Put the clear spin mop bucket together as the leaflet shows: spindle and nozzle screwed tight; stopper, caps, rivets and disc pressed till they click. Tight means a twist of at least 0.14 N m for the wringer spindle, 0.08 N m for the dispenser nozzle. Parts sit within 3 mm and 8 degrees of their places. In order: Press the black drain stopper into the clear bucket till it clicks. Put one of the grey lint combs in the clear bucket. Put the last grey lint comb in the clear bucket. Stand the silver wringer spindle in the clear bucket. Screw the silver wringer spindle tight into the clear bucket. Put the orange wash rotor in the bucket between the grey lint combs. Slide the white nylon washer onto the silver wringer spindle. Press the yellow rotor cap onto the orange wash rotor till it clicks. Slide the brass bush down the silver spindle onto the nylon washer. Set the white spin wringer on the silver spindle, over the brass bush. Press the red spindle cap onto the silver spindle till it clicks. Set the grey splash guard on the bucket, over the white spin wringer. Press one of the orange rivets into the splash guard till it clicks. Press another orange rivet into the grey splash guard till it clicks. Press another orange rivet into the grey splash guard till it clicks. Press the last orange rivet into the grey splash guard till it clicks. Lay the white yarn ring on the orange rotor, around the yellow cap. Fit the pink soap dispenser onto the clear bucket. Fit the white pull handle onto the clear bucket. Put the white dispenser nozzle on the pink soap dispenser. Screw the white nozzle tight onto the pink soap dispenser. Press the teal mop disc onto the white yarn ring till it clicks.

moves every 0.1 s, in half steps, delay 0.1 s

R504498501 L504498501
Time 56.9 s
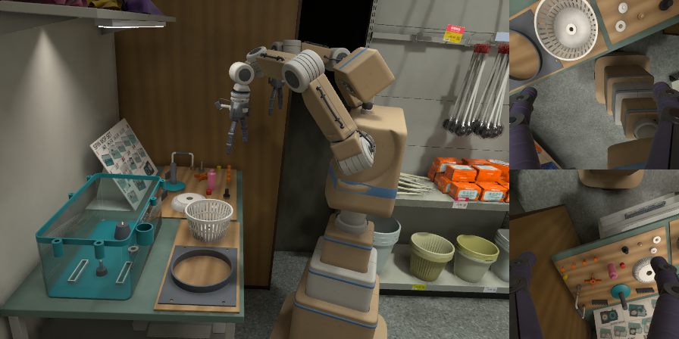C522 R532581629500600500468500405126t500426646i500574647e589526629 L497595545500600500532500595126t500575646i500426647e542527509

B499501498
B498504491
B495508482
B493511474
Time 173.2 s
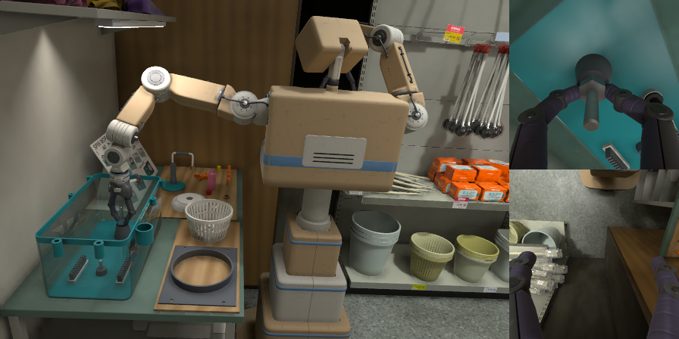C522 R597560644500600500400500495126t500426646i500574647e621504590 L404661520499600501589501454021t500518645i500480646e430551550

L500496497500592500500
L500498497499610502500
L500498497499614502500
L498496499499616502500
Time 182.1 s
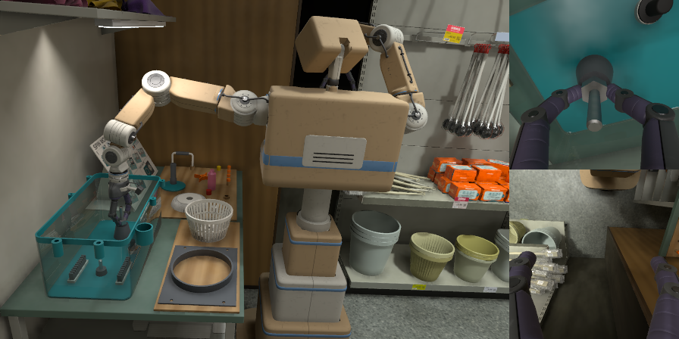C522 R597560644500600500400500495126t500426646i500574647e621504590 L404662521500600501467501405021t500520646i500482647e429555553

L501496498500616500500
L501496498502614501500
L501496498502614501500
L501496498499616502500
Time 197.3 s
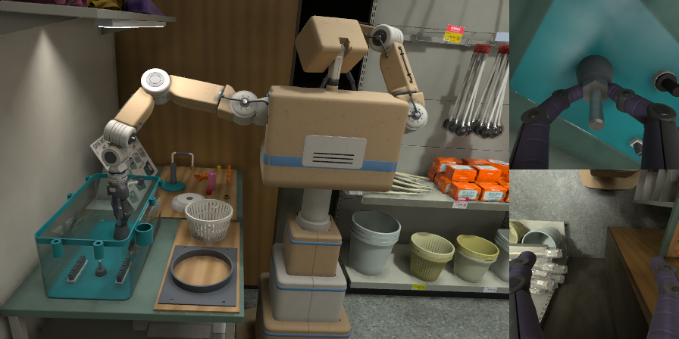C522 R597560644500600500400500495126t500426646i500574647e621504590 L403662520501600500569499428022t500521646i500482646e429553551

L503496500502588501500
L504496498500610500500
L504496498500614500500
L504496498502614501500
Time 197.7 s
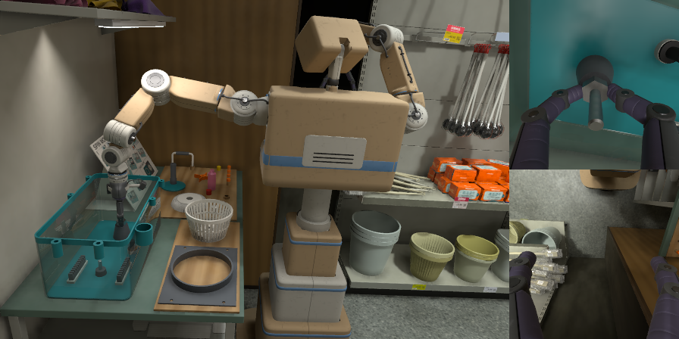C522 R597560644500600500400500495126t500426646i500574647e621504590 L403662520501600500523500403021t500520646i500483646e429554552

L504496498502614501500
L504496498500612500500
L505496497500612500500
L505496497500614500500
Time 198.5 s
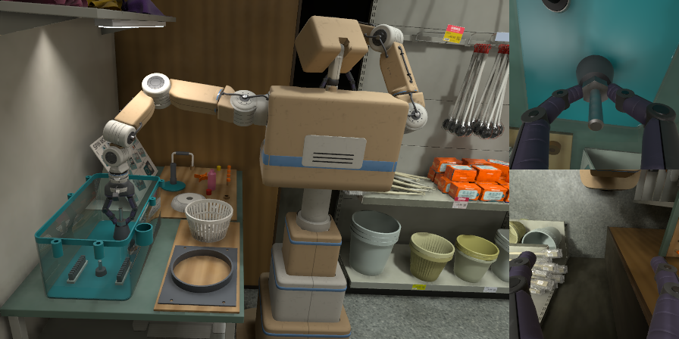C522 R597560644500600500400500495126t500426646i500574647e621504590 L404662520500600500401500487021t500520646i500483646e429557555

L502496494501614498500
L501496496500614500500
L501496496500614500500
L501496496500614500500
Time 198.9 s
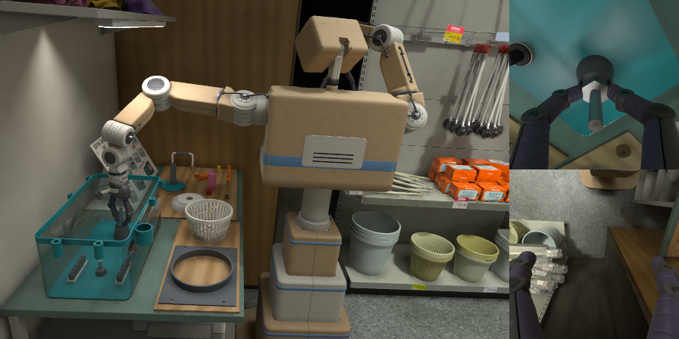C522 R597560644500600500400500495126t500426646i500574647e621504590 L404662520501600500424500565021t500521646i500483646e429559555

L501496496502614501500
L501496496502614501500
L499496494500616500500
L500496497500614500500
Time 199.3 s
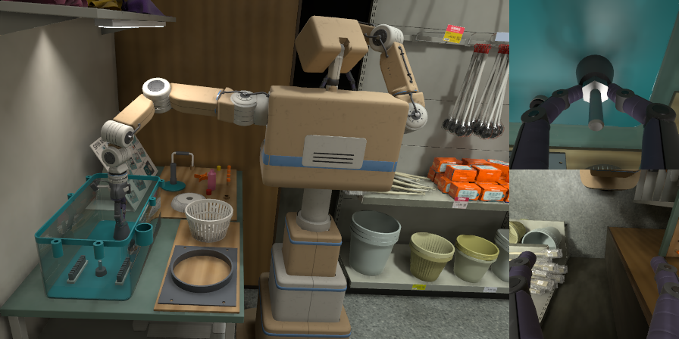C522 R597560644500600500400500495126t500426646i500574647e621504590 L404662520500600500486500599021t500521646i500483646e429561556

L500496497500616500500
L498496499500614500500
L498496499500610500500
L500496500502592501500
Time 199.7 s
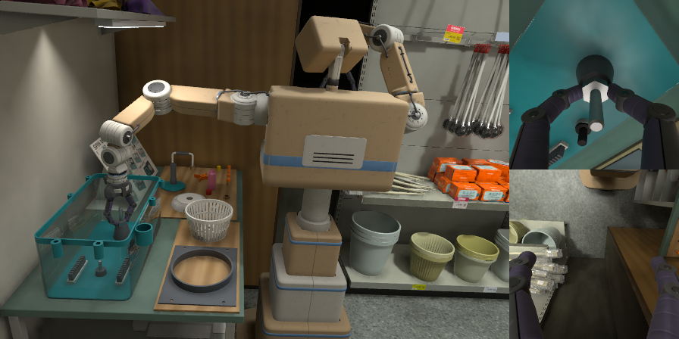C522 R597560644500600500400500495126t500426646i500574647e621504590 L403662520501600500572500569021t500521646i500483646e429563557

L501496498502572501500
L501496498500540500500
hold
hold
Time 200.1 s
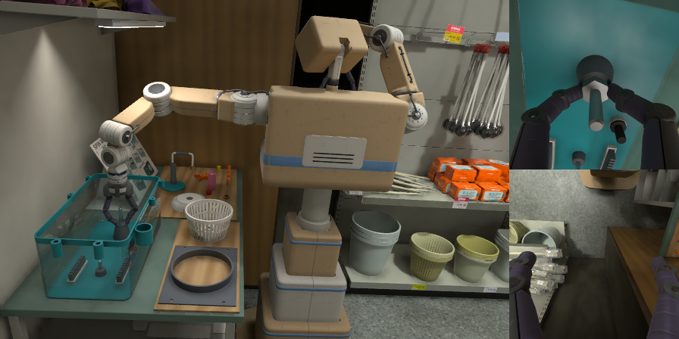C522 R597560644500600500400500495126t500426646i500574647e621504590 L403662520501600500597499524021t500521646i500483646e429564557

Lt500483494i500523490
Lt500494498i500508497
Lt500501500i500499500
Lt500503500i500497500
Lt500505500i500495500
Lt500507500i500490500
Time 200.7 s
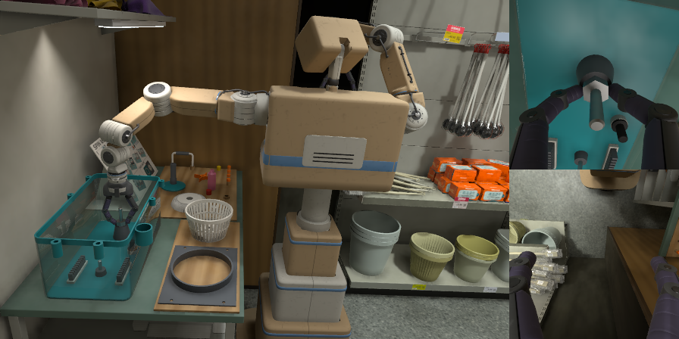C522 R597560644500600500400500495126t500426646i500574647e621504590 L403662520501600500597499524027t500524646i500480647e429564557

Li500492500
Lt500502500i500495500
L501496498500492500500t500499500i500499500
L503496500502456501500
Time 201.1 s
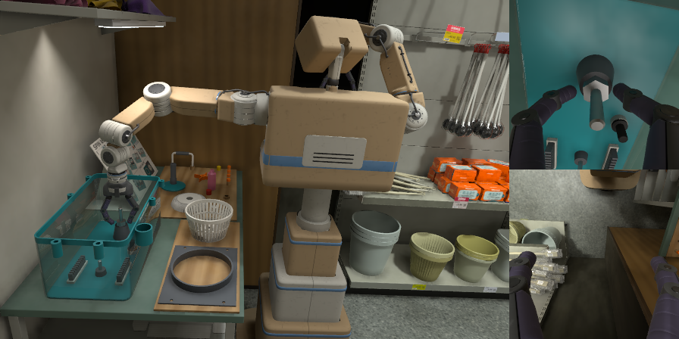C522 R597560644500600500400500495126t500426646i500574647e621504590 L403662520501600500597499524041t500529646i500472647e429564557

L504496498502416501500
L504498498500394500500
L503498500500390500500
L503496497500388500500
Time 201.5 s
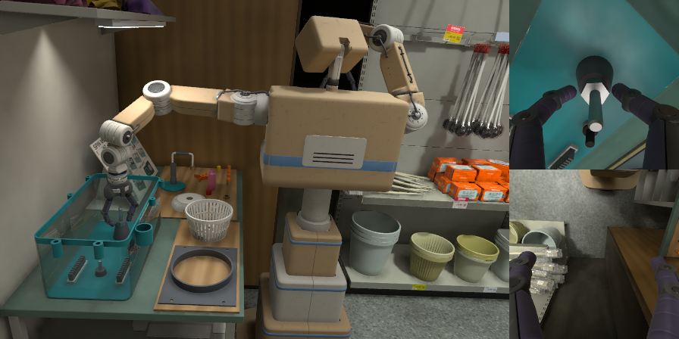C522 R597560644500600500400500495126t500426646i500574647e621504590 L403662520500600500566499575040t500528646i500472647e429563557

L503496497500388500500e500486490
L503498497500390500500
L503498500502390501500
L501496498499392502500
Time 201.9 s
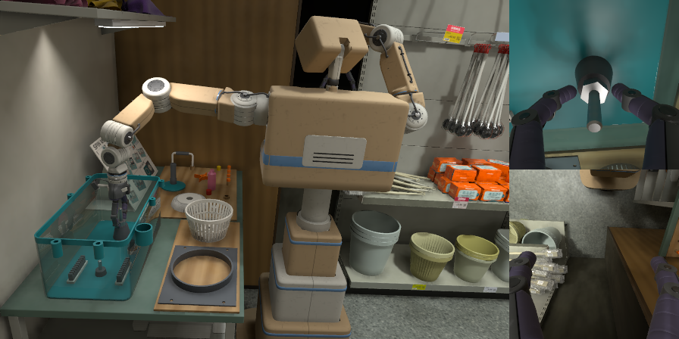C522 R597560644500600500400500495126t500426646i500574647e621504590 L403662520500600501490499600039t500528646i500472647e429561555

L501496498500392500500
L501496498500390500500
L503496500500388500500
L504496498500390500500
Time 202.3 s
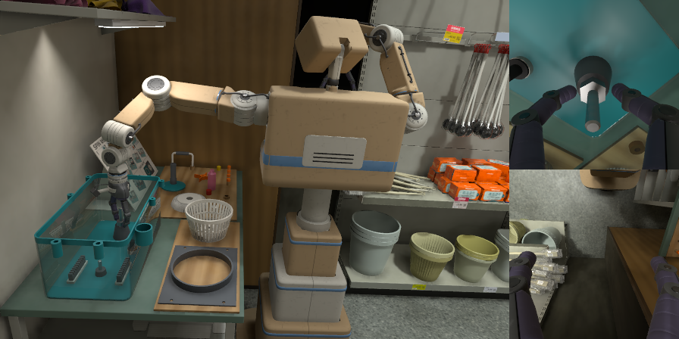C522 R597560644500600500400500495126t500426646i500574647e621504590 L403662520499600500422499563039t500528646i500472647e429559555

L503498500500388500500
L501498498500390500500
L501496498500390500500
L503496497500390500500
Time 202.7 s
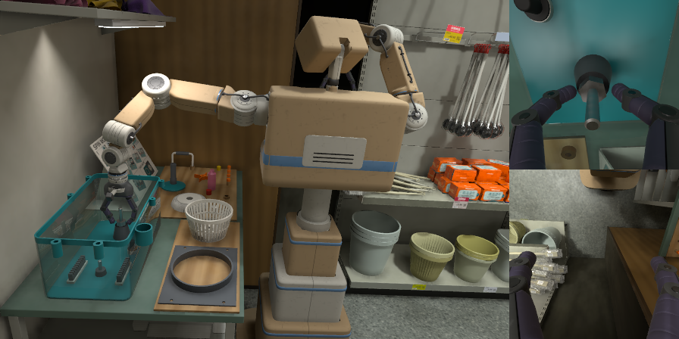C522 R597560644500600500400500495126t500426646i500574647e621504590 L403662520500600500401500487039t500528646i500472647e429557554

L501496498502390501500
L501496498502390501500
L501498498500390500500
L504498498500392500500
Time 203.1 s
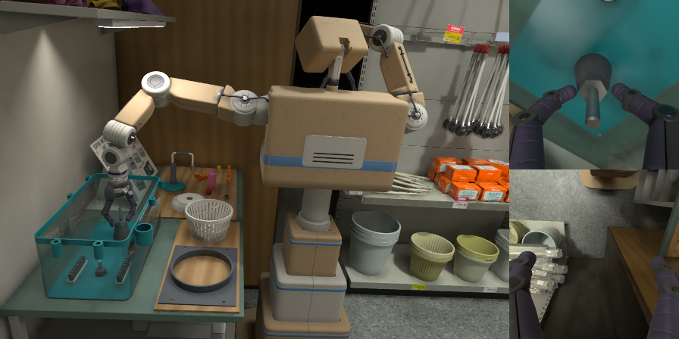C522 R597560644500600500400500495126t500426646i500574647e621504590 L403662520499600500441499419039t500528646i500472647e429555553

L504496498500390500500
L501496498500388500500
L501496498502390501500
L501496498502388501500
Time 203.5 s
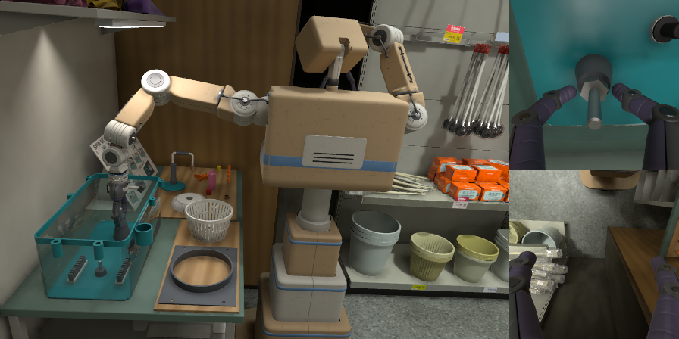C522 R597560644500600500400500495126t500426646i500574647e621504590 L403662520500600499507499400039t500528646i500472647e429554552

L501496498501398498500
L501498498501434498500
L503498497500474500500
hold
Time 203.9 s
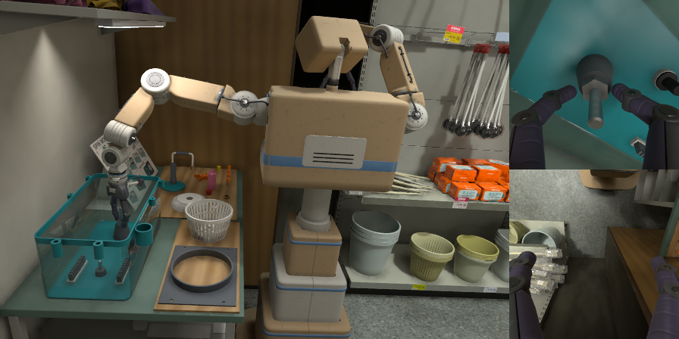C522 R597560644500600500400500495126t500426646i500574647e621504590 L403662520500600500569500428039t500528646i500472647e429553550

hold
Lt500495500i500505500
hold
Lt500495500i500505500
Lt500495500i500505500
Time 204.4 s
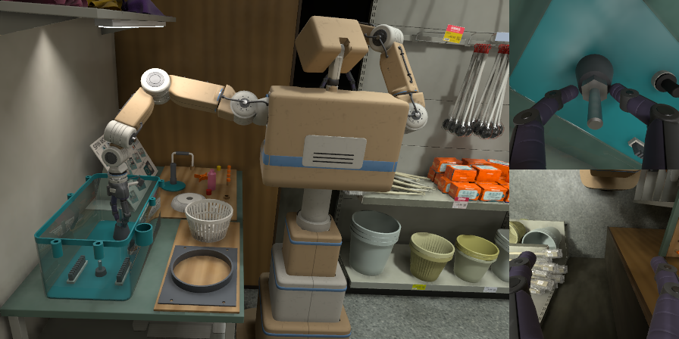C522 R597560644500600500400500495126t500426646i500574647e621504590 L403662520500600500570500429033t500524646i500475647e429553550

Lt500495500i500505500
Lt500499500i500505500
Lt500499500i500501500
Lt500491497i500512496
Lt500482493i500523490
Lt500477490i500531485
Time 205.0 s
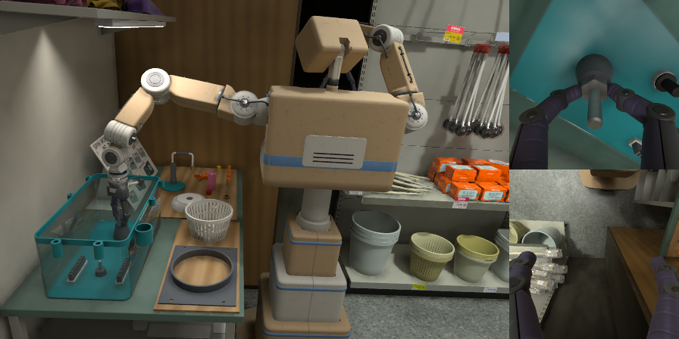C522 R597560644500600500400500495126t500426646i500574647e621504590 L403662520500600500570500428023t500521646i500481647e429553550

L501496498502508501500
L503496500502546501500t500478490
L502496501500588500500
L502496501500612500500
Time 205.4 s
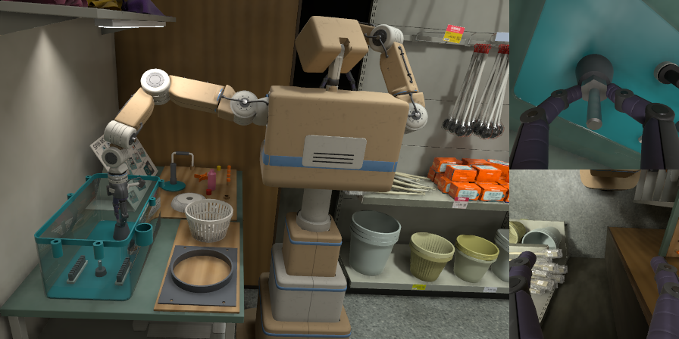C522 R597560644500600500400500495126t500426646i500574647e621504590 L403662520500600500553500415022t500520646i500482646e429553550

L503496500500616500500
L503496500500614500500
L503496500500616500500
L503496500500614500500
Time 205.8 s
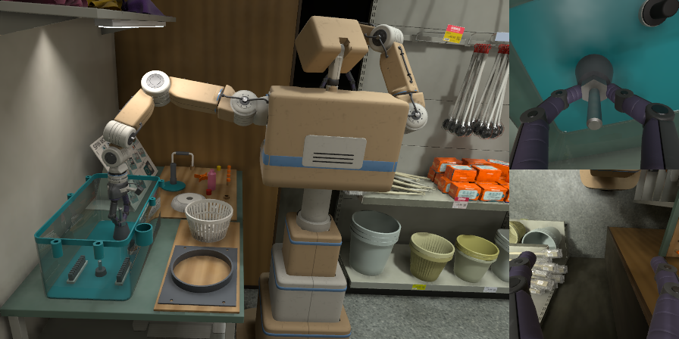C522 R597560644500600500400500495126t500426646i500574647e621504590 L403662520500600500472500404021t500519646i500482646e429555552

L504496498500614500500
L504496498500616500500
L504496498500614500500
L503496497500612500500
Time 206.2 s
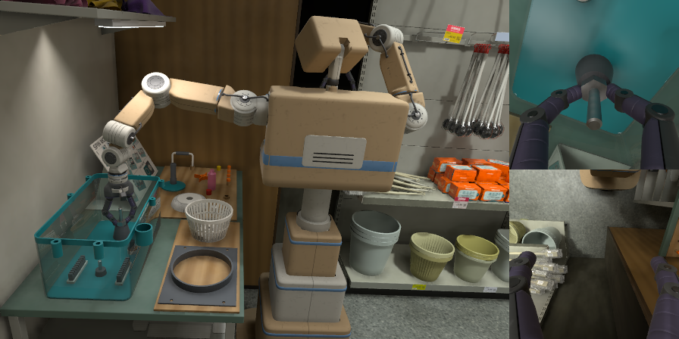C522 R597560644500600500400500495126t500426646i500574647e621504590 L403662520500600500410500456021t500519646i500482646e429556553

L503496497502614501500
L503496497500616503500
L503496497499608502500
L503496497500584500500
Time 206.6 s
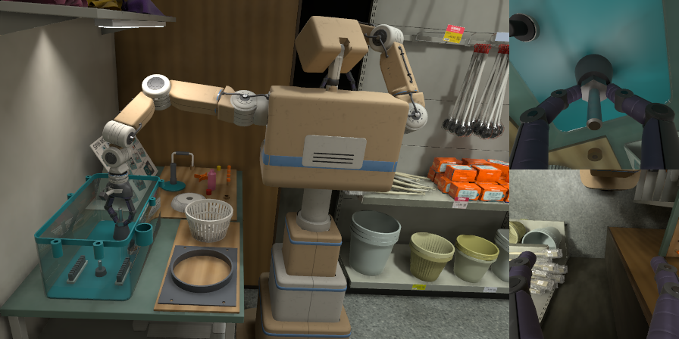C522 R597560644500600500400500495126t500426646i500574647e621504590 L404662520499600500407499536021t500519646i500481646e429558554

L503496497500556500500
L503496497500542500500
L501496498500538500500
L500496497500538500500
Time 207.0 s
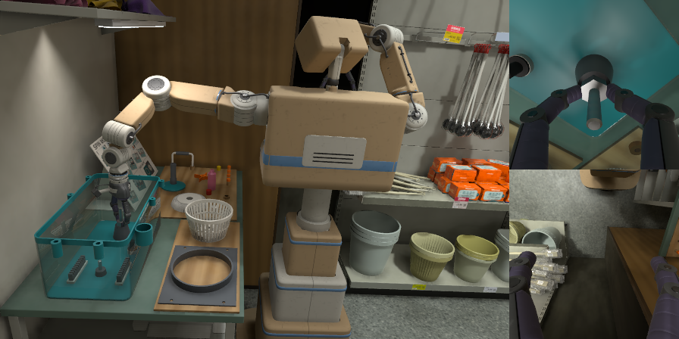C522 R597560644500600500400500495126t500426646i500574647e621504590 L404663520500600500430500571021t500519646i500481646e429559555

L501496496500538500500
L503496497502536501500
L503496497502538501500
L503496497499538502500
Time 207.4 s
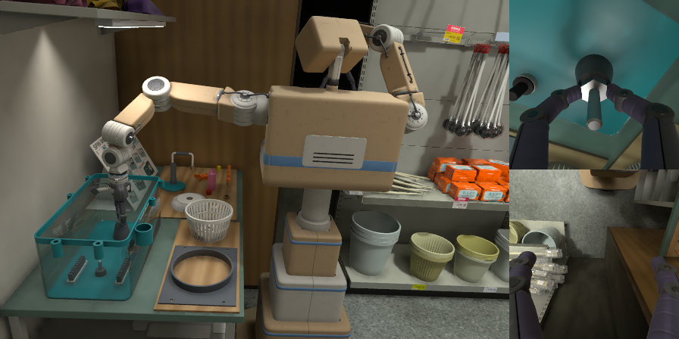C522 R597560644500600500400500495126t500426646i500574647e621504590 L404663520500600500452500588021t500519646i500482646e429560555

L501496498499536502500
L501496498500538500500
L500496497500538500500
L501496496500538500500
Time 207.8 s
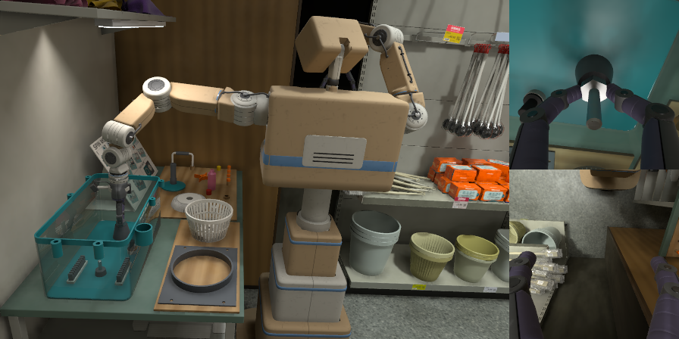C522 R597560644500600500400500495126t500426646i500574647e621504590 L404663520500600500474500597021t500519646i500481646e429560556

L503496497500536500500
L501496498500528500500
L501496498500520500500
L501496498500516500500
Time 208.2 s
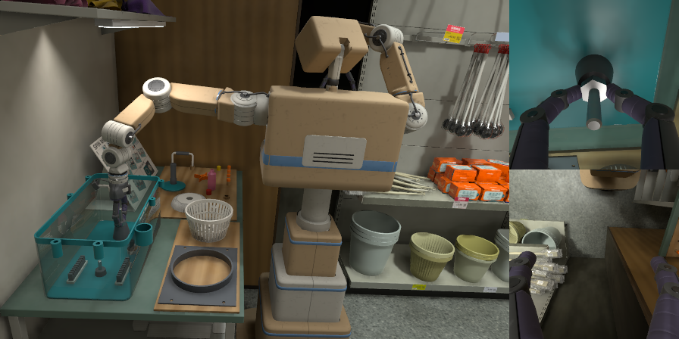C522 R597560644500600500400500495126t500426646i500574647e621504590 L404663520500600500500500600021t500519646i500482646e429561556

L501496498500514500500
L501496498502514501500
L501496498500496500500
hold
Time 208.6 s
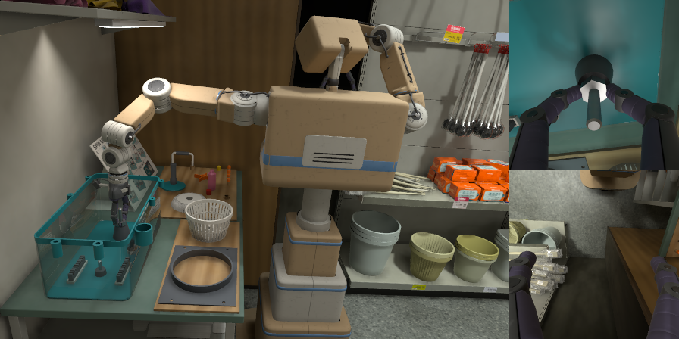C522 R597560644500600500400500495126t500426646i500574647e621504590 L404663520500600500508500600022t500519646i500481646e429561556

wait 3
Lt500488495i500518493
Lt500499500i500502500
Lt500502500i500498500
Lt500504500i500496500
Lt500508500i500491500
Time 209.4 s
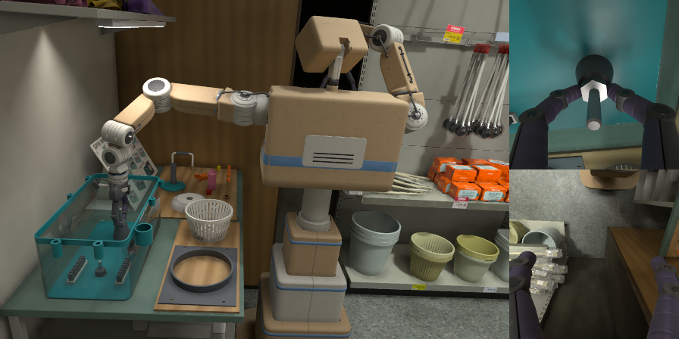C522 R597560644500600500400500495126t500426646i500574647e621504590 L403662520500600499504501600025t500521646i500480647e429561556

Lt500509500i500491500
L504498498t500505500i500494500
hold
L501482498
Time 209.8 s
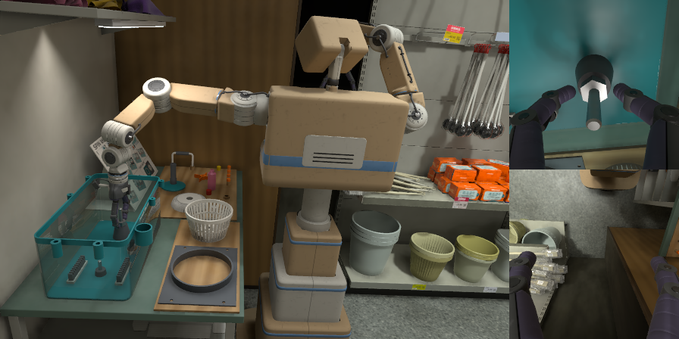C522 R597560644500600500400500495126t500426646i500574647e621504590 L404663520500600500505500600043t500530646i500471647e429561556

L501454498
L503424500
L504404498
L504394501500506500500e509458518
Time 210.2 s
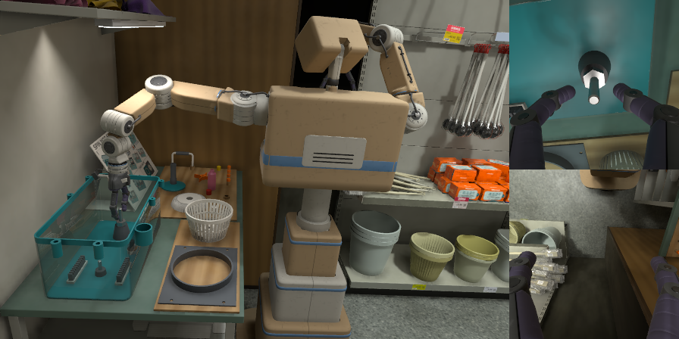C522 R597560644500600500400500495126t500426646i500574647e621504590 L404652520500600499505501600043t500530646i500471647e430558560

L505390507501512498500e513438513
L510394519503516500500e520426517
L518398535501520498500e530420530
L526416553501520498500e543416543
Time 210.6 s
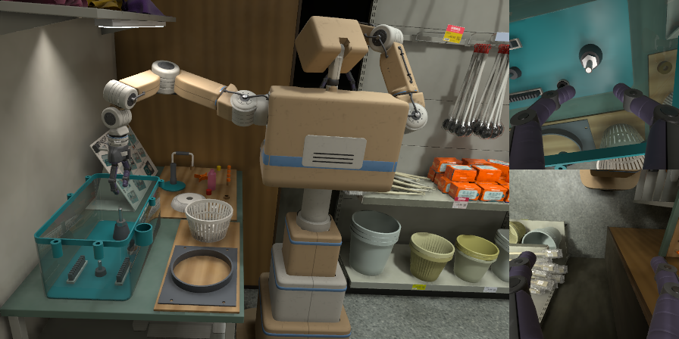C522 R597560644500600500400500495126t500426646i500574647e621504590 L405630523499600500514501599043t500530646i500471647e433547565

L534438575501520498500e556416554
L540464587501518498500e560436565
L541488595501518498500e557466573
L542508597500520497500e553492577
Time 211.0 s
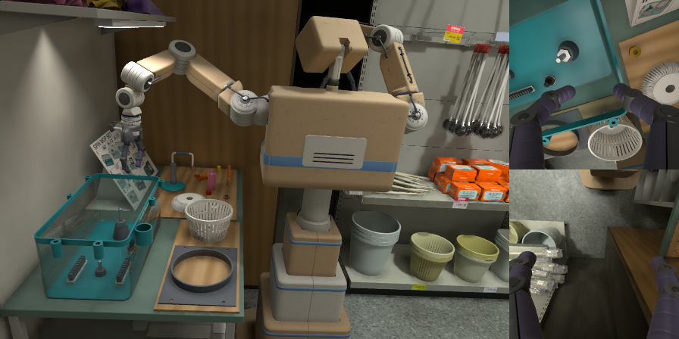C522 R597561644500600500400500495126t500426646i500574647e621504590 L410619537499600500526500597043t500530646i500471647e443531576

L542522594500520497500e550508575
L542528594501518498500e549512569
L540532593500518500500e550516565
L540534593502518501500
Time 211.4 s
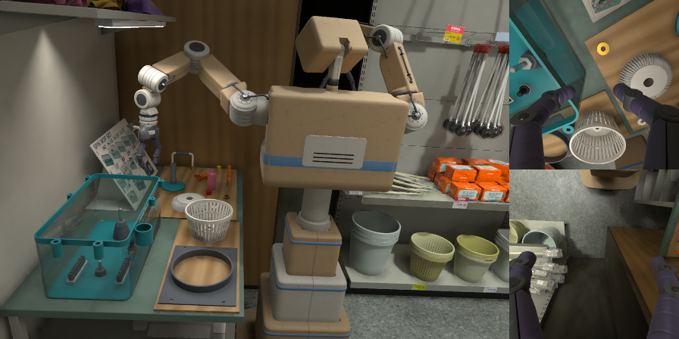C522 R597560644500600500400500495126t500426646i500574647e621504589 L419625560500600499541501591043t500530646i500471647e454531592

L540534593503518500500
L542534594501520498500
L540534593501520498500
L540534593502518501500
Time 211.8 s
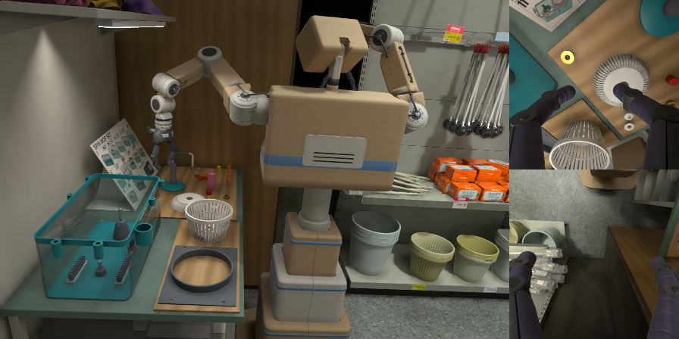C522 R597560644500600500400500495126t500426646i500574647e621503590 L427633581500600499553501585043t500530646i500471647e466535604

L540532593502518501500
L540532593503520500500
L540534593503520500500
L540534593502518501500
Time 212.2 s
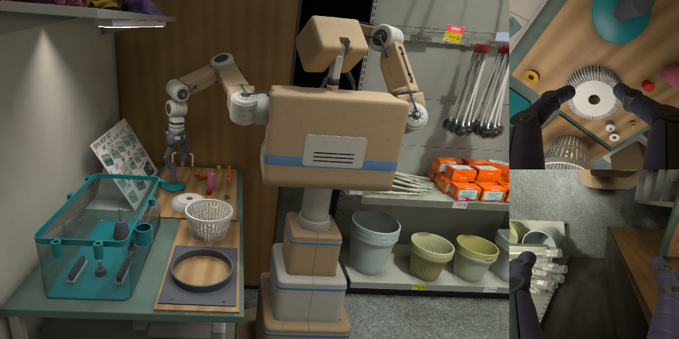C522 R597560644500600500400500495126t500426646i500574647e621503589 L435640601500600500564500576043t500530646i500471647e478541613

L540534593502518501500
L540532593501518498500
L540534593501520498500
L539532591502520501500
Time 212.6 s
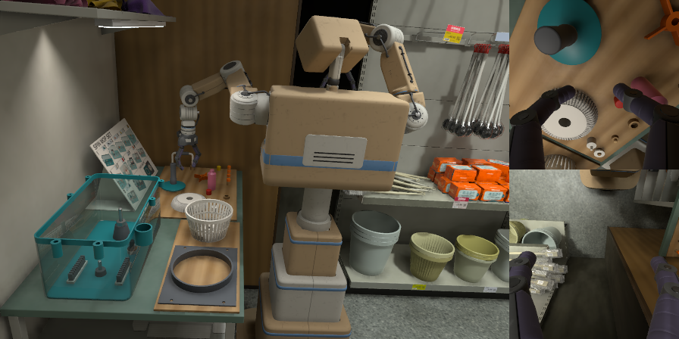C522 R597560644500600500400500495126t500426646i500574647e621503589 L443648621500600499574500567043t500530646i500471647e488547617

L540534593502520501500
L540534593503518500500
L539532589503518500500
L533532579503516500500
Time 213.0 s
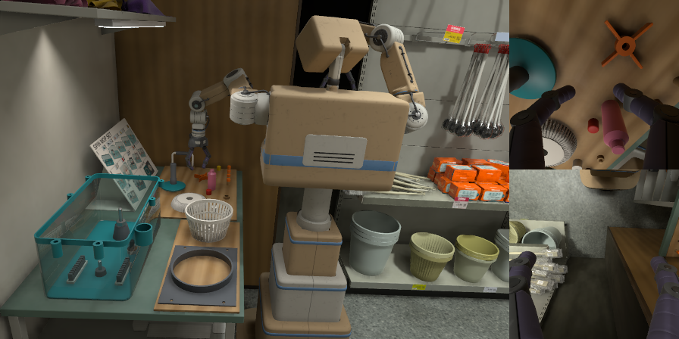C522 R597560644500600500400500495126t500426646i500574647e621503589 L451657641500600499583500556043t500530646i500471647e491555619

L524532556504512501500
L515526535
L507512514502502501500
hold
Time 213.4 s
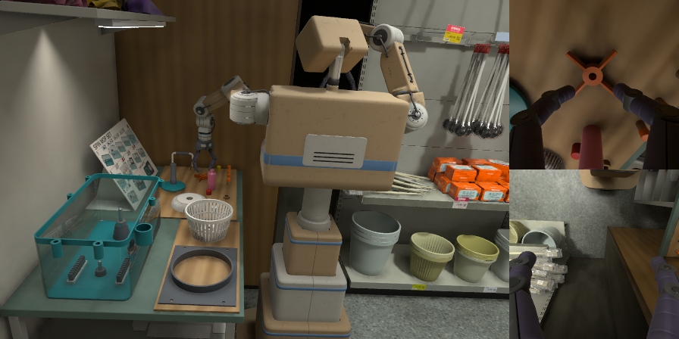C522 R597560644500600500400500495126t500426646i500574647e621503589 L456663653500600500587500550043t500530646i500471647e490562620

hold
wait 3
L501496496
hold
hold
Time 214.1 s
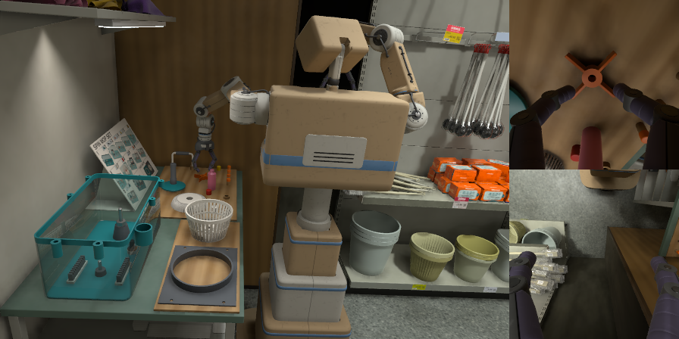C522 R597560644500600500400500495126t500426646i500574647e621503589 L455663653500600500587500550043t500530646i500471647e489563620

hold
L498510499e490524500
L496526499e484538497
L497534500e483544496
L500532500e485540496
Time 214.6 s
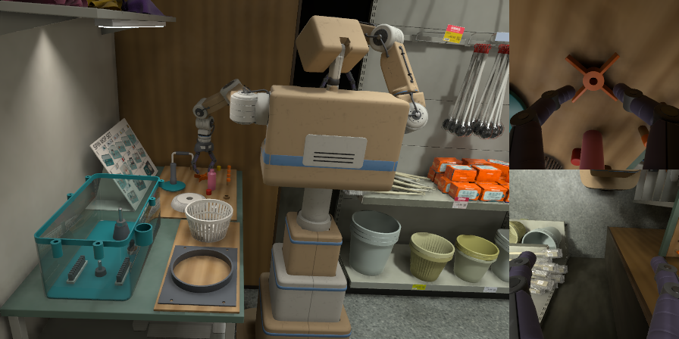C522 R597560644500600500400500495126t500426646i500574647e621503589 L455666653500600500587500550043t500530646i500471647e488567620

L503524497
L503512497
L503504497
hold
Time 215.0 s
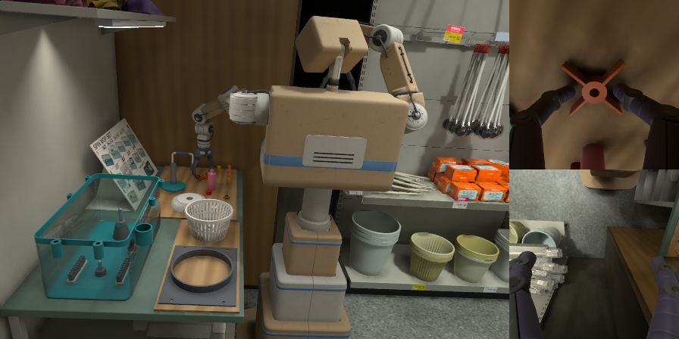C522 R597560644500600500400500495126t500426646i500574647e621504589 L454672653500600500587500550043t500530646i500471647e487572619

hold
L503496497t500495500i500505500
hold
Lt500495500i500505500
Lt500495500i500505500
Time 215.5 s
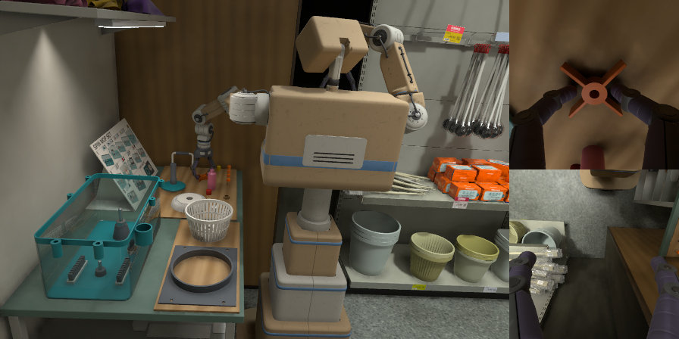C522 R597560644500600500400500495126t500426646i500574647e621504589 L454673653500600500587500550036t500526646i500474647e487573619

Lt500495500i500505500
Lt500495500i500505500
Lt500495500i500505500
Lt500497499i500505499
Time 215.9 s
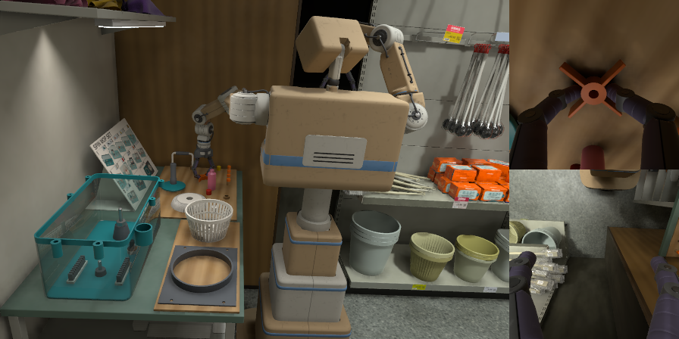C522 R597560644500600500400500495126t500426646i500574647e621504589 L454673653500600500587500550025t500520646i500479647e487572619

Lt500493497i500512496
Lt500488495i500519492
L501492496t500488495i500519492
L502468491500494500500t500487495i500520492
L501442486500486500500t500489496i500516494
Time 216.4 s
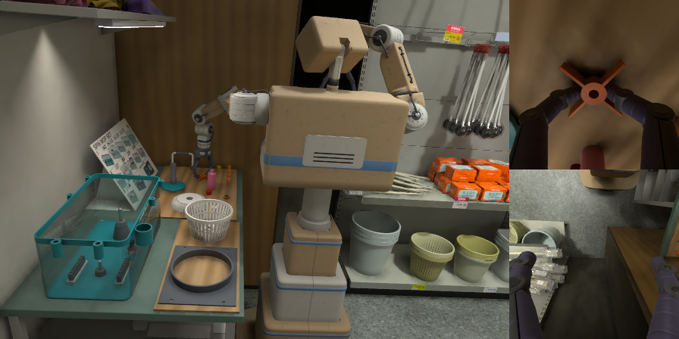C522 R597560644500600500400500495126t500426646i500574647e621504589 L454672653500600500587500550023t500520646i500480646e487572619

L501430470500476500500t500490497i500514495
L497430453500468500500t500489496i500516494
L495436439498466499500t500488495i500518493
L492444431498464499500t500487495i500519493
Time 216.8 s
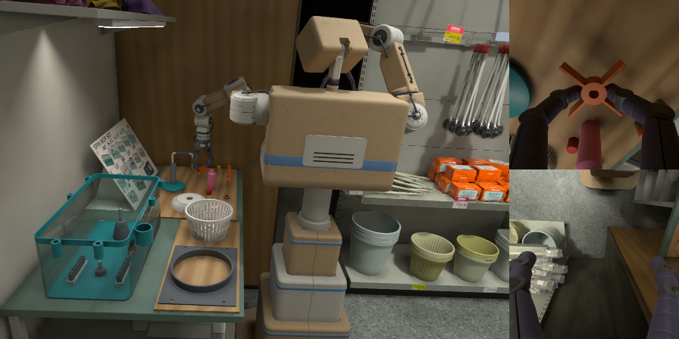C522 R597560644500600500400500495126t500426646i500574647e621504589 L454660648500600501578500563023t500520646i500480646e493561620

L493452424498464499500
L492456421497464500500e508456494
L494458420497464500500e504460493
L492462421497466500500
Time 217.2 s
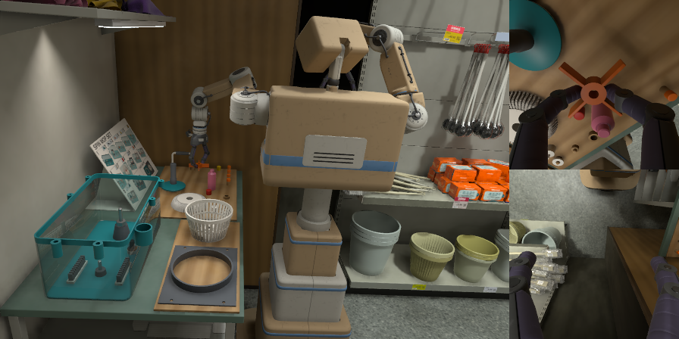C522 R597560644500600500400500495126t500426646i500574647e621504589 L452650633500600501559499581022t500519645i500480646e497551619

L491464420498466499500
L490464417498464499500
L492466418498464499500
L492468418497466500500
